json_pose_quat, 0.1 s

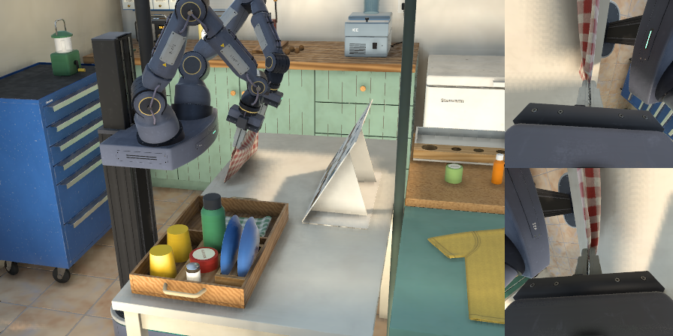R 327 -127 147, -35 0 -94, 94 0 -35, 2. L 324 149 147, -35 0 -94, -94 0 35, 2. Base. Camera 929 -1923 844, -27 88 -38, 96 28 -4
{"right": {"position": [0.327, -0.127, 0.147], "rotation": [0.125, -0.696, -0.697, 0.124], "gripper": 0.002}, "left": {"position": [0.324, 0.149, 0.147], "rotation": [0.123, 0.697, -0.695, -0.126], "gripper": 0.002}, "base": [0.000, 0.000, 0.000]}

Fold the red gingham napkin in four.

{"right": {"position": [0.362, -0.127, 0.126], "rotation": [0.157, -0.689, -0.690, 0.159], "gripper": 0.005}, "left": {"position": [0.361, 0.148, 0.127], "rotation": [0.158, 0.689, -0.689, -0.158], "gripper": 0.000}}
